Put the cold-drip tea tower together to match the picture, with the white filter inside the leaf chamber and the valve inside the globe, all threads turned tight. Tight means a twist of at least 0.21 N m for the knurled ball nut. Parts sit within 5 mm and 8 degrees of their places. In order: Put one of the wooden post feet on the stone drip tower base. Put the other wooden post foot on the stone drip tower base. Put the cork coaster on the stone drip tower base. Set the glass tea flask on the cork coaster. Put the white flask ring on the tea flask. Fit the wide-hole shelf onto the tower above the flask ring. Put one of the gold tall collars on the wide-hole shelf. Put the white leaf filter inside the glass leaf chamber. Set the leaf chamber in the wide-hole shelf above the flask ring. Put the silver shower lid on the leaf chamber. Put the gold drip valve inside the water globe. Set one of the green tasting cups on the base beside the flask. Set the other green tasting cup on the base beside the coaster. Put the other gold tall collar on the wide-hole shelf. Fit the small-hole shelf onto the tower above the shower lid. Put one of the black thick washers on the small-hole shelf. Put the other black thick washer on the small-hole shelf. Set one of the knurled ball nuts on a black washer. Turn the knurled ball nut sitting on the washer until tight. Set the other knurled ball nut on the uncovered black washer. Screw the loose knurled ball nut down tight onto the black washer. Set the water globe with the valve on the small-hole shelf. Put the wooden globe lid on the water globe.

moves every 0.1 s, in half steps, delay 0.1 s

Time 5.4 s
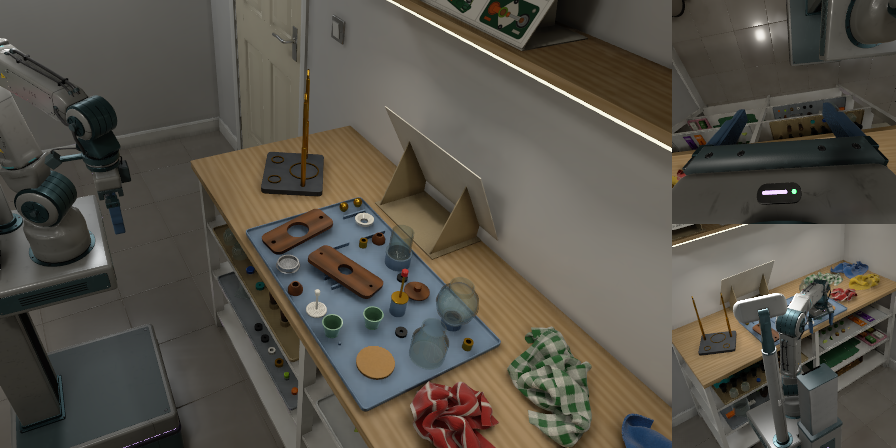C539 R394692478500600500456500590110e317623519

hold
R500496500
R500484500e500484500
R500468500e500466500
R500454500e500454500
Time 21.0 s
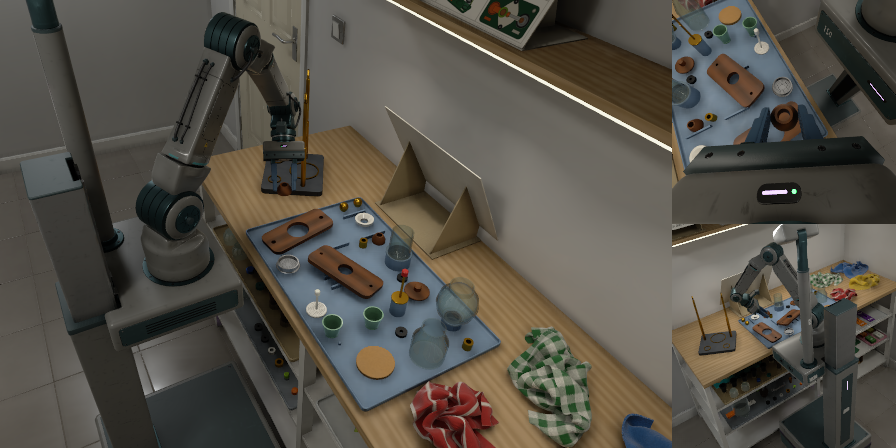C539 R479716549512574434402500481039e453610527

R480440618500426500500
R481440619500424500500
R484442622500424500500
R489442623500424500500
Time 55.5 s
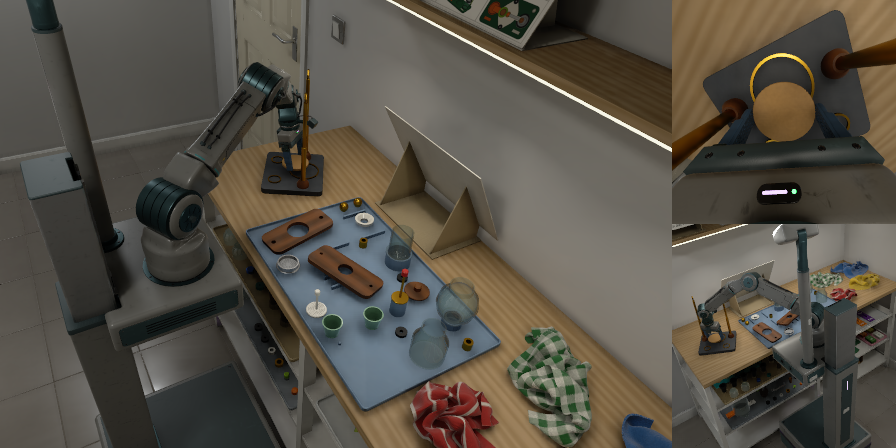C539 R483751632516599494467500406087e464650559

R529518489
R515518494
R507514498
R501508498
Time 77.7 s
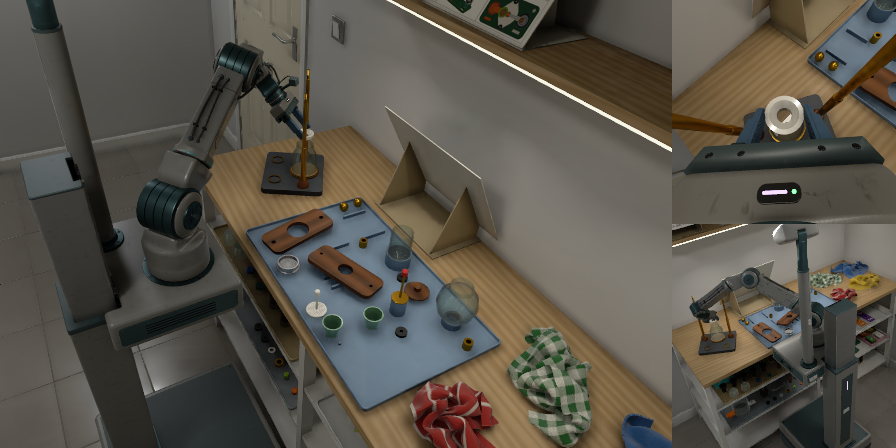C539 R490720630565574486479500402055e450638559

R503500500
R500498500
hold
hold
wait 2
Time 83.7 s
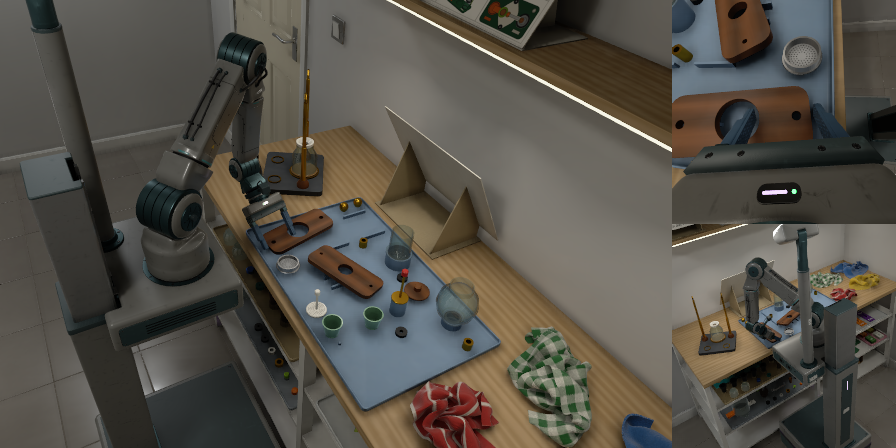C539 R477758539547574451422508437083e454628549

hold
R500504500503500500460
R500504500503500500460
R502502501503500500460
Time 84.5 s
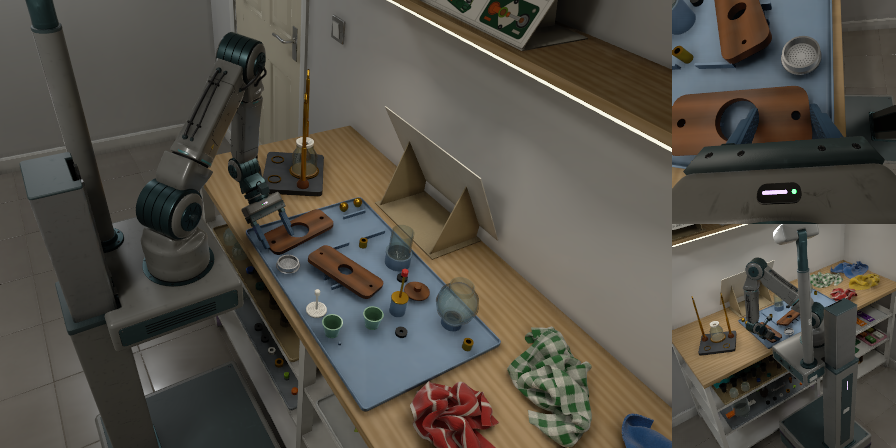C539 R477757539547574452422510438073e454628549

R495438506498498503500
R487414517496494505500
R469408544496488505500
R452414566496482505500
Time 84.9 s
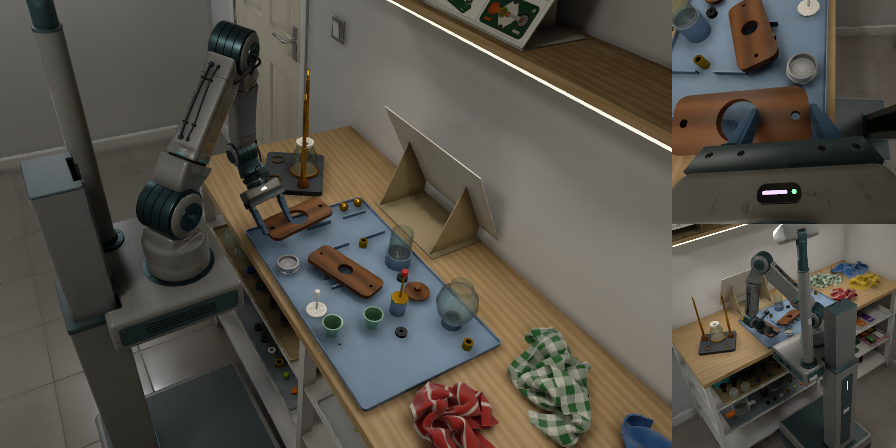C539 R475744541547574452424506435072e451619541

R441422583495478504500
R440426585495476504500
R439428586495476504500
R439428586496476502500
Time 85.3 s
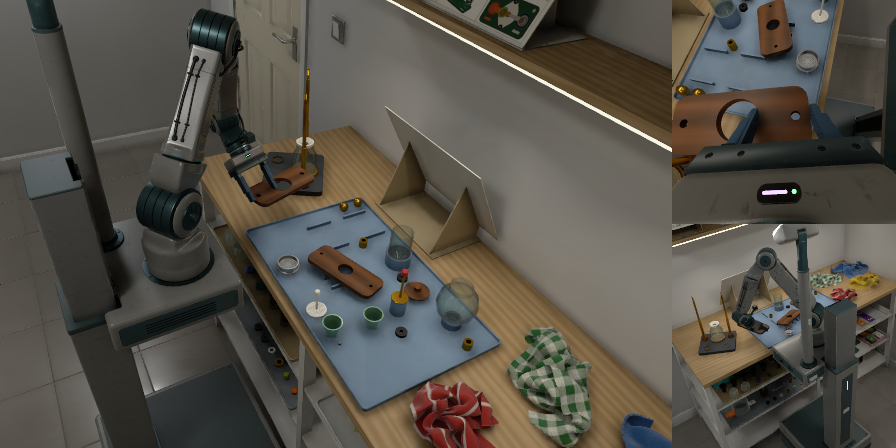C539 R463728558552574458435502424072e442611535

R439428586499476502500
R441428586499476502500
R446426587500474500500
R452422589500474500500
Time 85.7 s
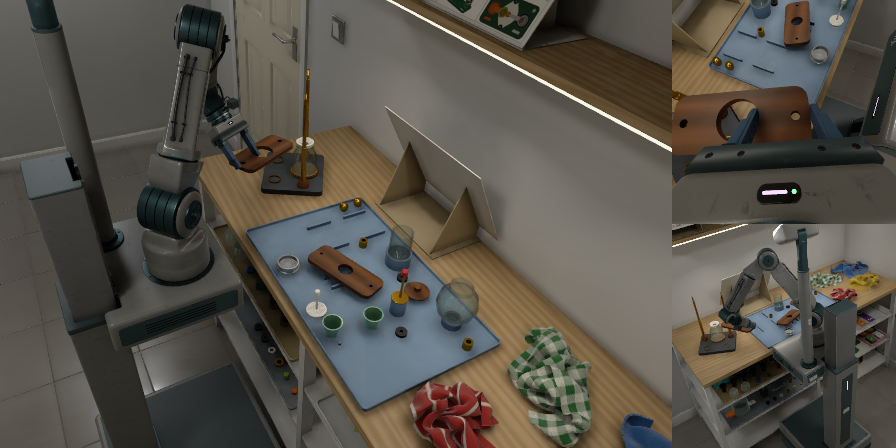C539 R450713576557575466450499414072e435609534

R469416590501472498500
R490412588501470498500
R519408583501470498500
R543408576500470500500
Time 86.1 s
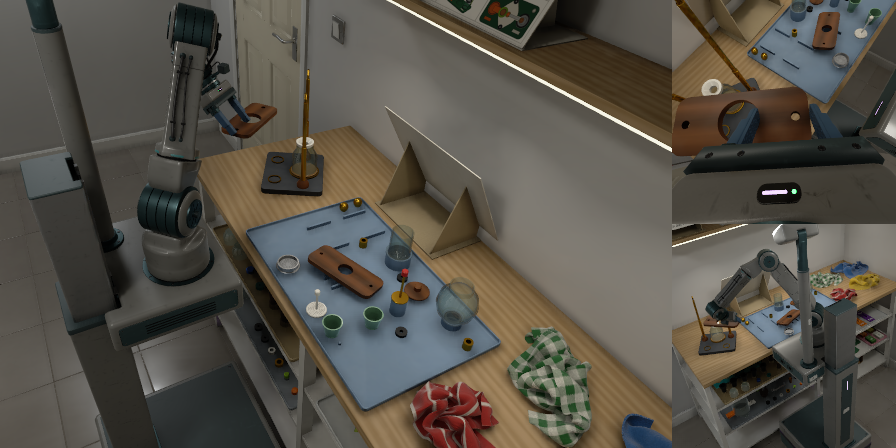C539 R444695594563574479468499405072e432608534

R567412564500470500500
R581418552501472498500
R588426543501476498500
R583436536503478500500
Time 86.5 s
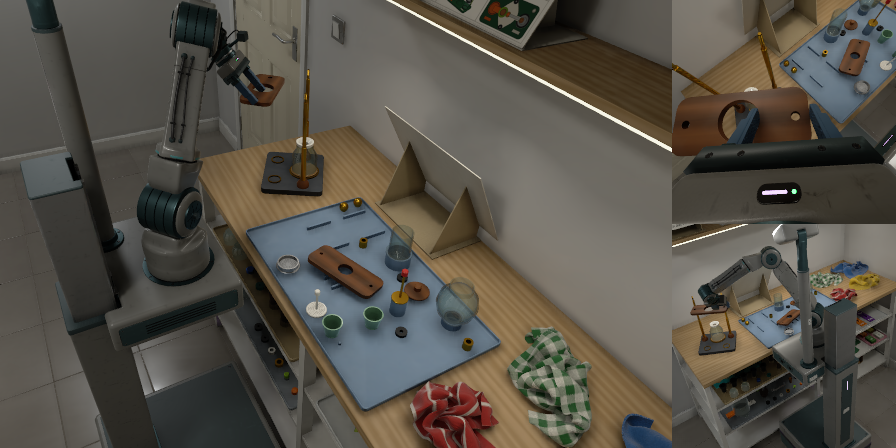C539 R458678607566574492488499401072e434607530

R565452527501484498500
R543468516501490498500
R526482512501494498500
R517486508501496498500
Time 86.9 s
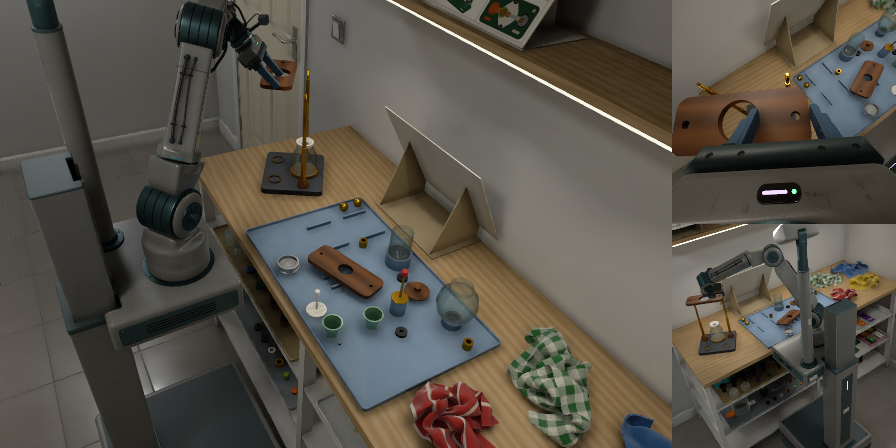C539 R471669613567574499499499400072e438606528

R509492502500496500500
hold
hold
hold
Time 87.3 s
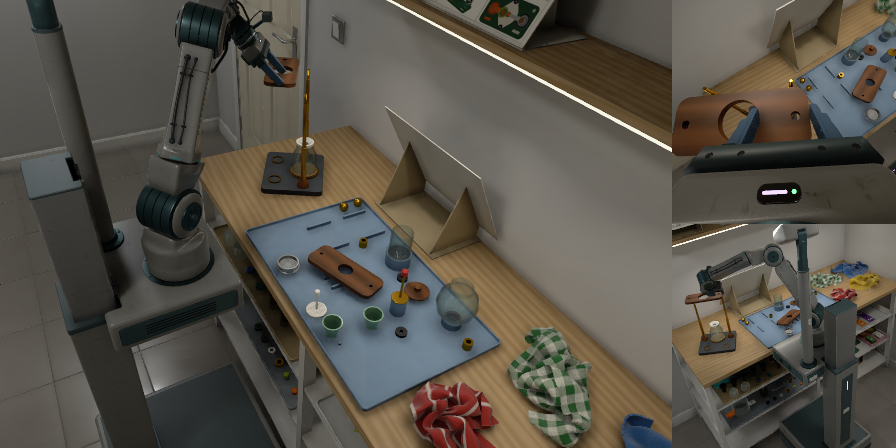C539 R472667613567574500501499400072e438605527

hold
R500500500
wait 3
R516500499503500500500
R536502500506500499500
R561504499
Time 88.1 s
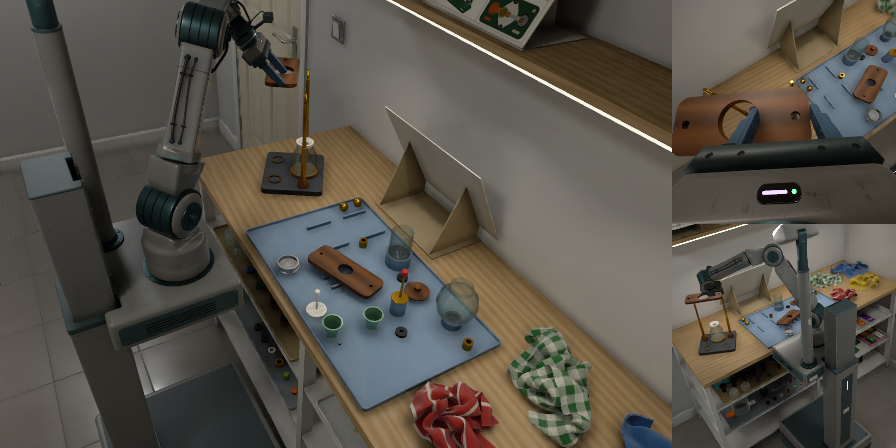C539 R474668613567574501501500400072e438606527

R572506498504500501500
R572512498504500501500
R558514500506500499500
R534518501
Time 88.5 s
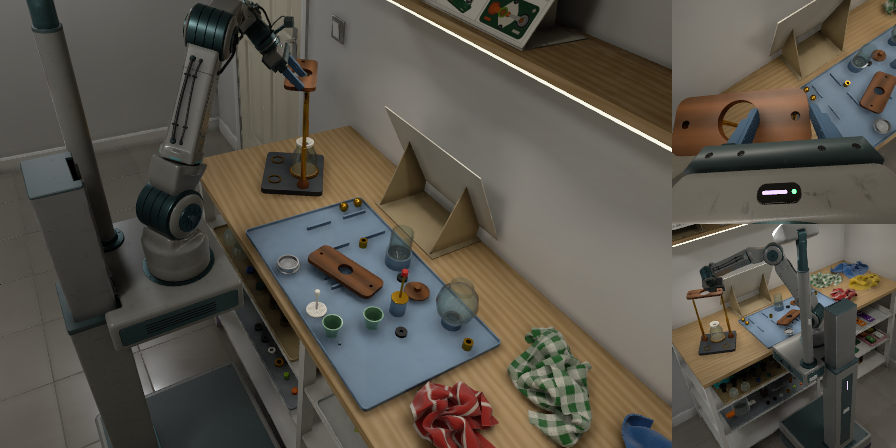C539 R488670613567574503501503400072e443606526

R513520500503500500500e514504501
R501522498
R500524500
R500528500
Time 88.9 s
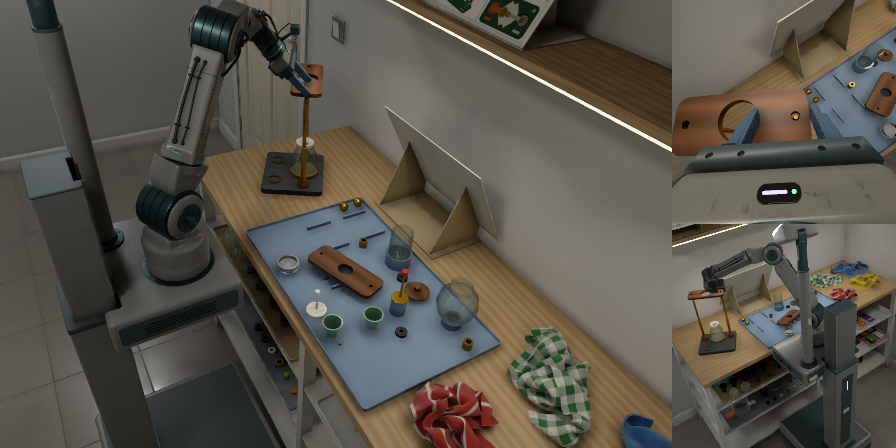C539 R491674613567574504501505400072e445607526

R500528500
R498516499
R498506499
hold
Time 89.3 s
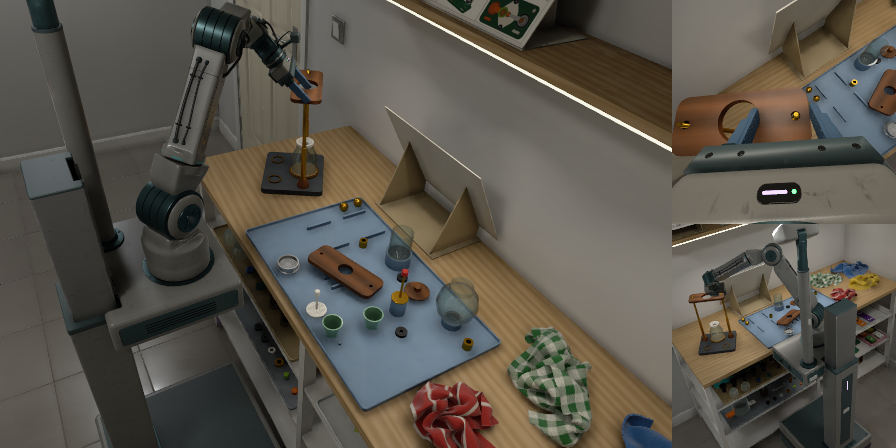C539 R491679613567574504501505400072e446608527

hold
hold
R500502497500500500500
R498508499497500500500
R498512499
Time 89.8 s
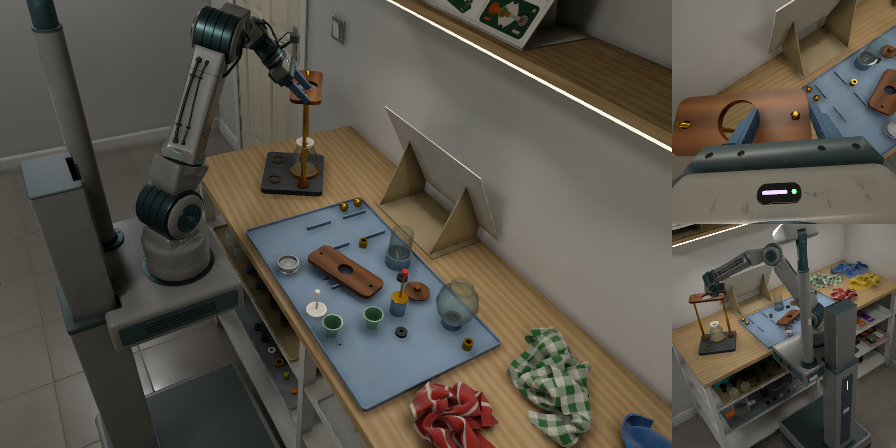C539 R491679613567574504501504400072e446608527

R500512500
hold
hold
hold
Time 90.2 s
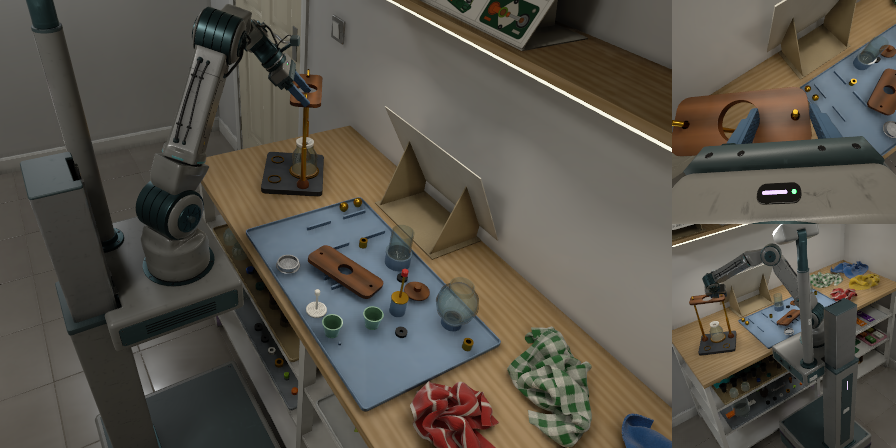C539 R491681613567574503501503400072e446608528

R500512500
R500530500
R500556500
R500574500
R498586499
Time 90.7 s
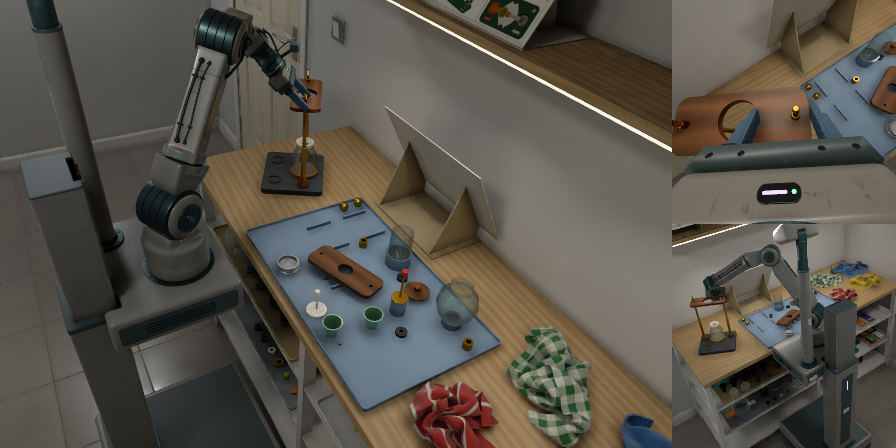C539 R491687613567574503501503400072e447610530

R500590500
R500588500
R500582500
R498564499
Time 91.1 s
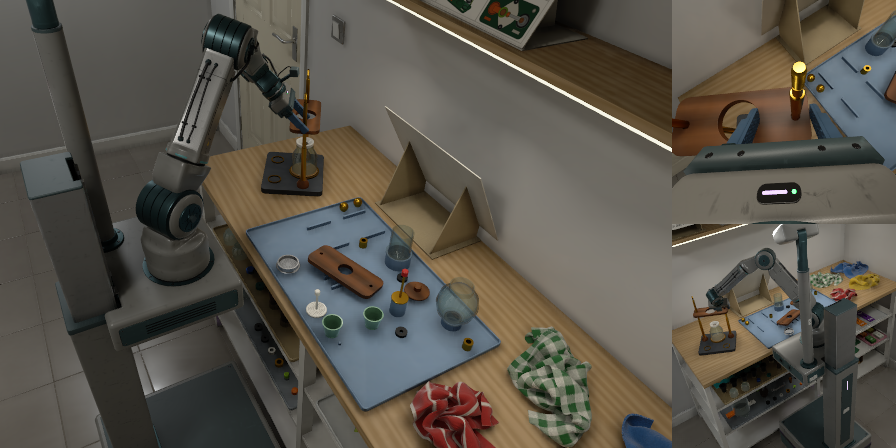C539 R491706613567574503501503400072e450615537

R498544499
R500526500
R500516500
R500508500
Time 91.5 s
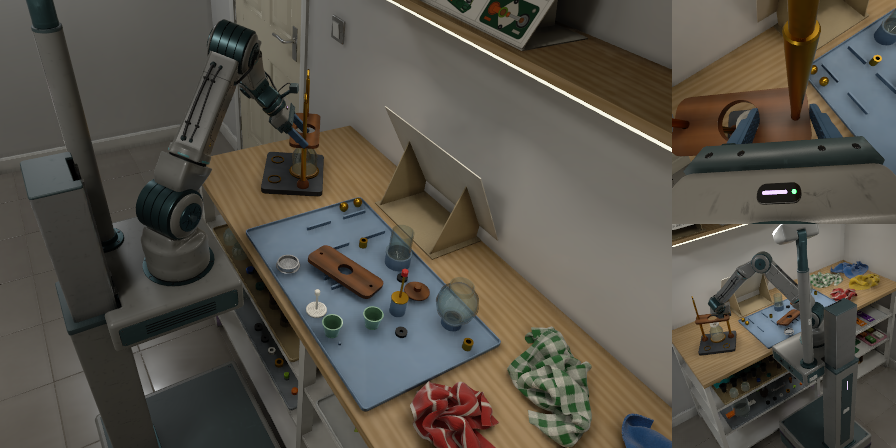C539 R491716613567574503501503400072e451619542

hold
R498498499501500498500
hold
hold
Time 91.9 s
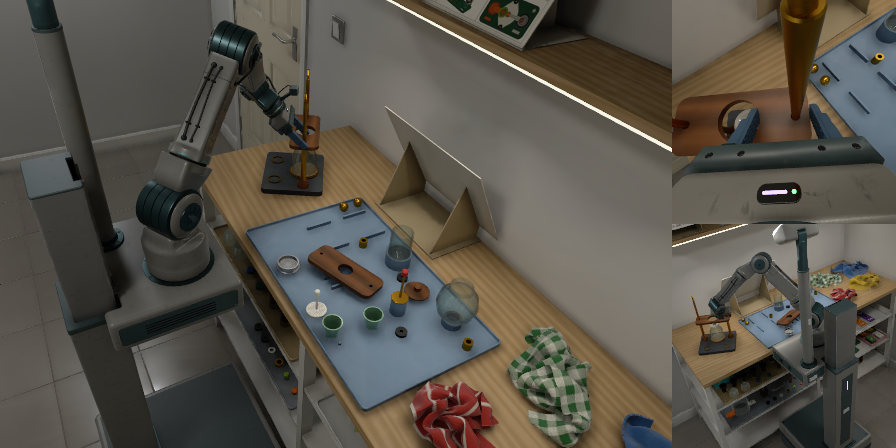C539 R491718613567574503501503400072e451619542

R500500500500500500511
hold
hold
hold
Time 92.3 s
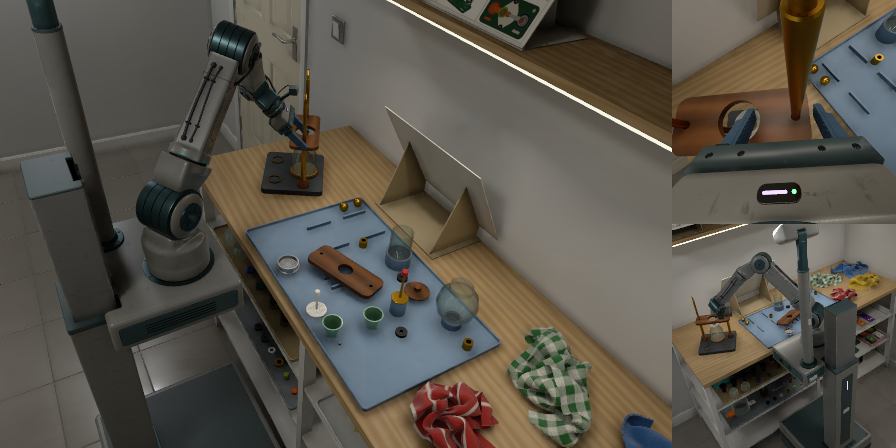C539 R491717613567574503501503400083e451620542

R501498498
R501484498
R496470499
R477456500
R458452498497500500500
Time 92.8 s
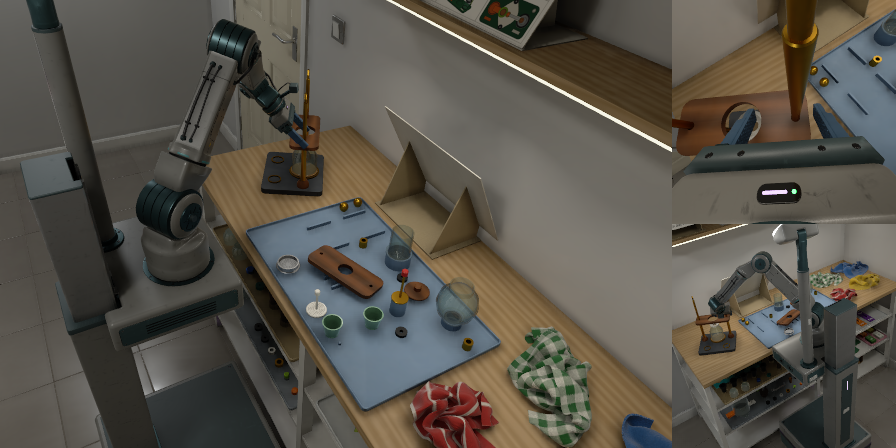C539 R491715613567574503501503400083e450618541

R445452493497502500500
R443460482497506500500
R467486454497514500500
R496512429497520500500
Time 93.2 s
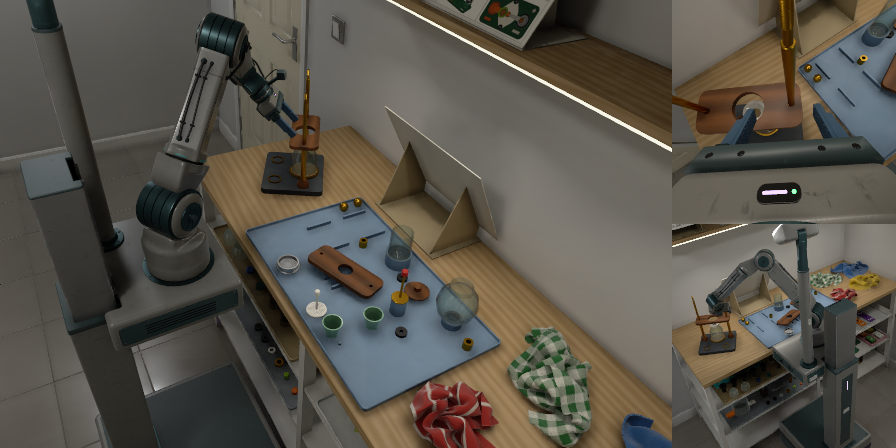C539 R481705611567574501499502400083e445613537

R520532405497528500500
R530542389497534500500
R536548384499536502500
R545550386500536500500e526498482
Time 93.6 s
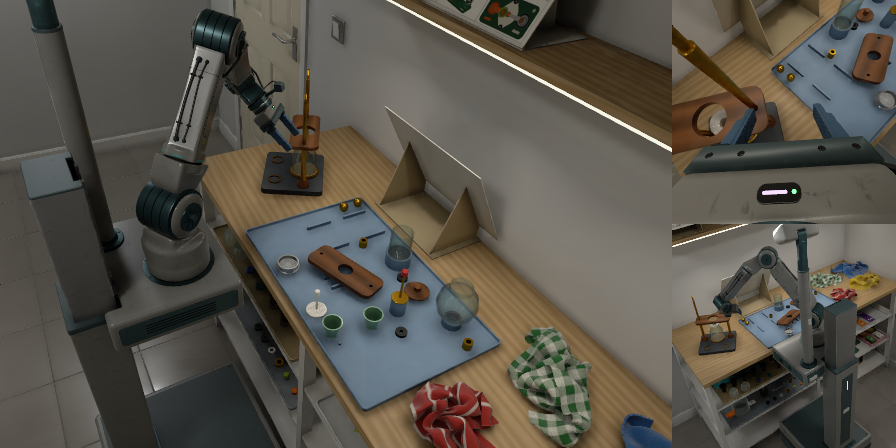C539 R483710593566574487481500402083e445611533

R553550392500536500500
R562550396500538500500
R570550405500538500500
R580550413499538502500
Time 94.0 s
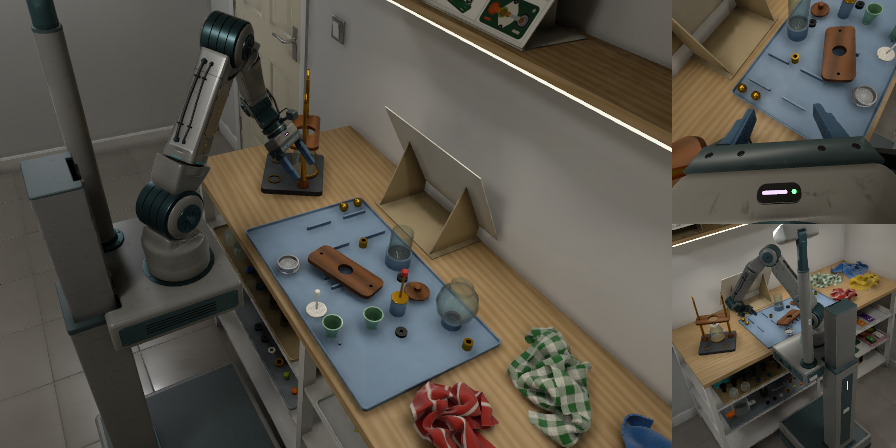C539 R494721571560574471456501410083e451611530

R590550423499536502500
R598550429500536500500
R602548437500534500500
R602546442500534500500
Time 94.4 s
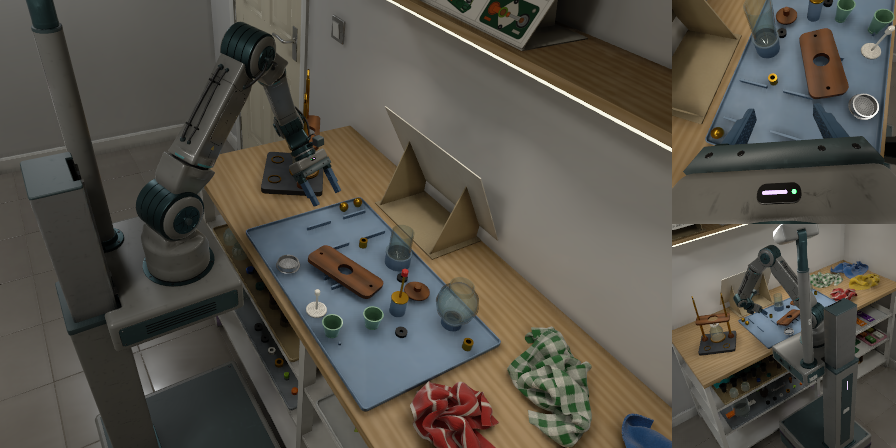C539 R512731554550574456434500425083e463617531

R597542449500532500500
R588538454501528498500
R567528466501520498500
R541518479500512500500
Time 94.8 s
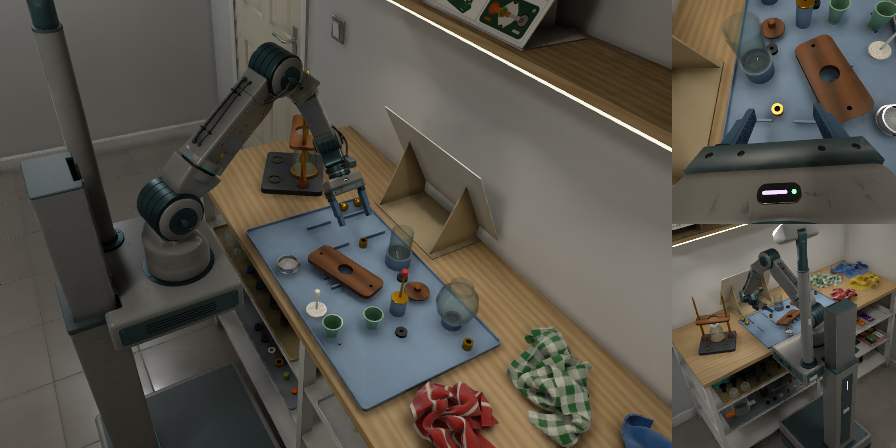C539 R532740544538574445418500443083e477627531

R517508491500506500500
hold
R500500500
hold
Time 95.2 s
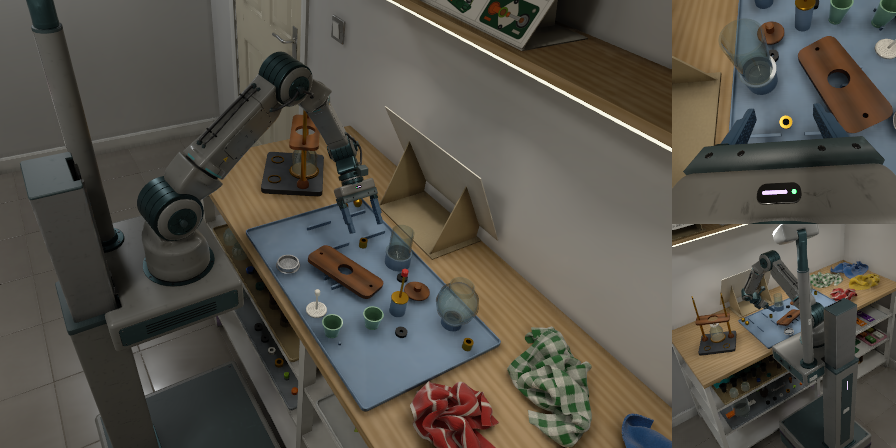C539 R538743541535575443415500448083e481631531

hold
R500516500500500500460
R501534498500500500460
R501552498500500500460
R500558500
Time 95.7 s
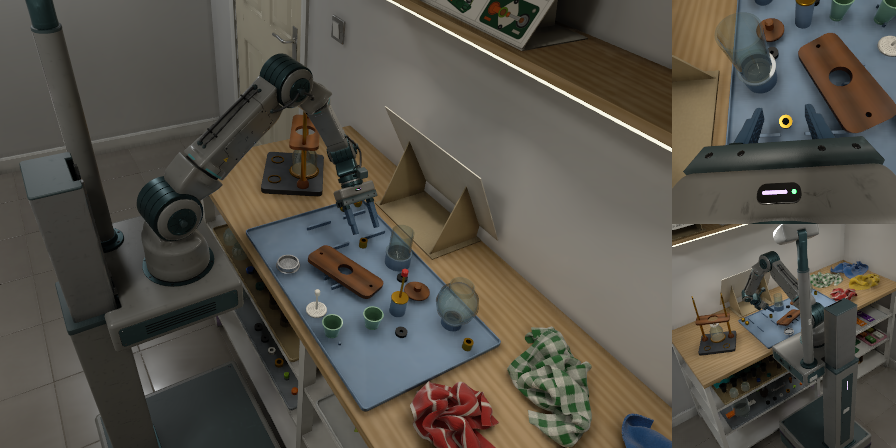C539 R538746541535575443415500448044e482633532

R500550500
R500534500
R500516500
hold
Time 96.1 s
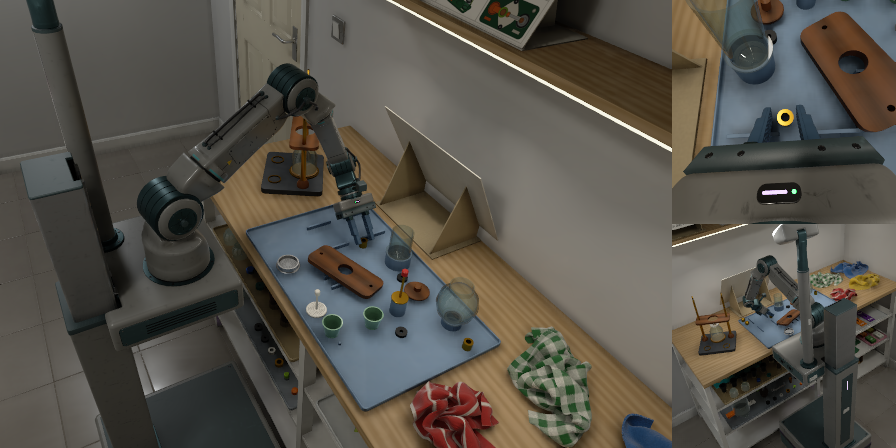C539 R538756541535574443415500448035e484640536

hold
hold
R500500500500500500494
hold
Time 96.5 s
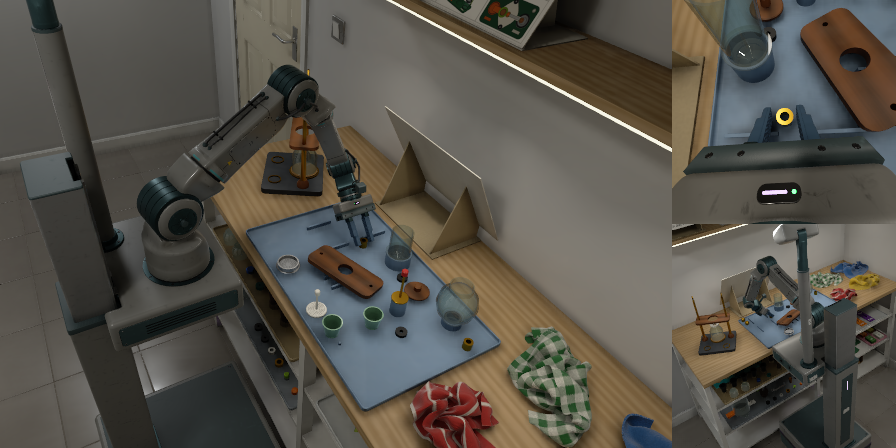C539 R538757541535575443415500448031e485640536

R500500500500500500494
hold
R500500500500500500494
hold
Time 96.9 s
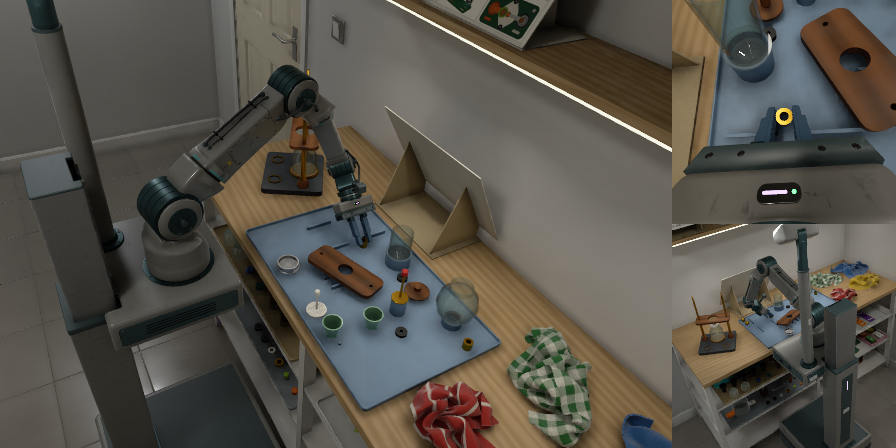C539 R538757541535575443415500448022e485640536

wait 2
R500492500
R500476500e499486489
R499450502e490468480
R496422505e480450474
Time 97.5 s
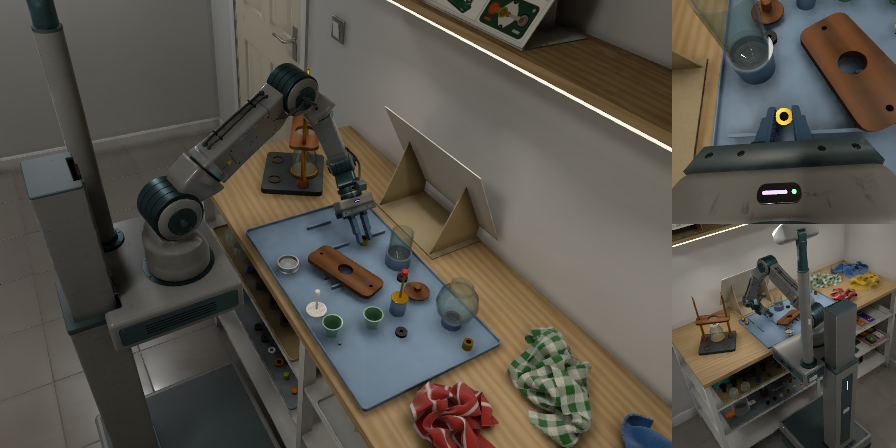C539 R538754541535574443415500448022e484639535

R491400515
R481388528
R473386542
R467388550498498499500
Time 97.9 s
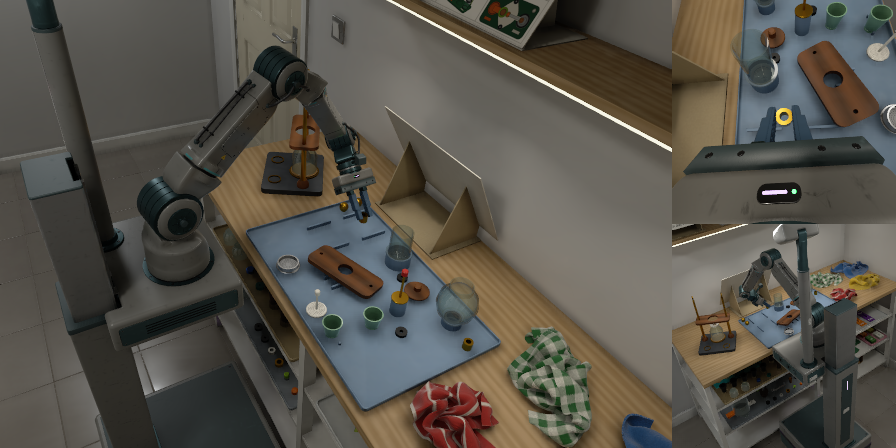C539 R535733545535575444415500447022e478627530

R463392555498494499500
R458396561500490500500
R453400565499488502500
R448406571500484500500
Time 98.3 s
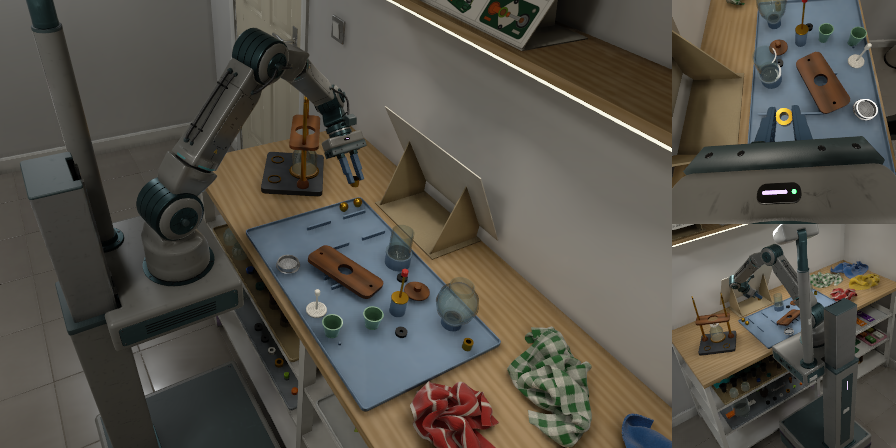C539 R527711557538575445418500443022e468618527

R443414574500478500500
R439418576500476500500
R437422575500474500500
R437424578500474500500
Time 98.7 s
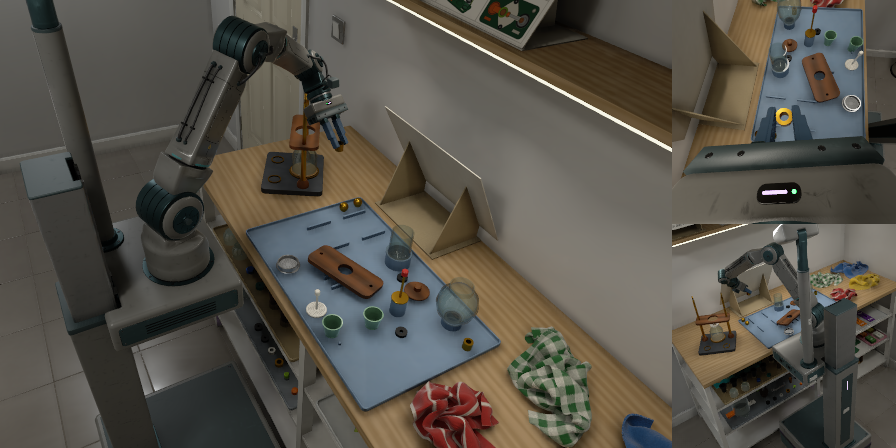C539 R515693572546574452427500431022e458612527

R436424580500472500500
R436424580500472500500
R435424581500472500500
R434428583500472500500
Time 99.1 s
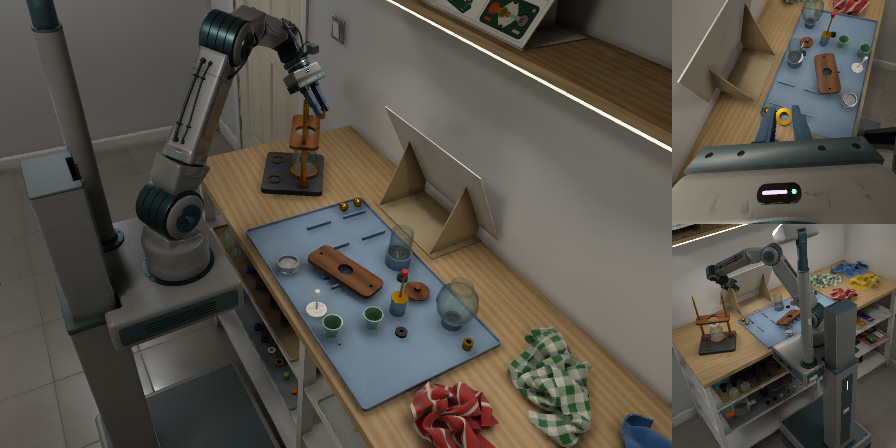C539 R501677589555575462443500418022e450609528

R434442583500472500500
R435458581498474499500
R445476569498478499500
R459494549500484500500
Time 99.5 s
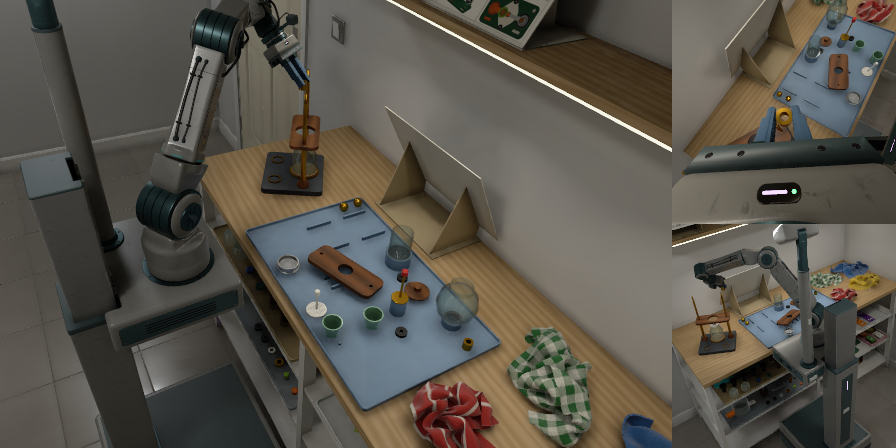C539 R487666605561574473459500409022e444611533

R477504530502488501500
R487508517502492501500
R493506510
hold
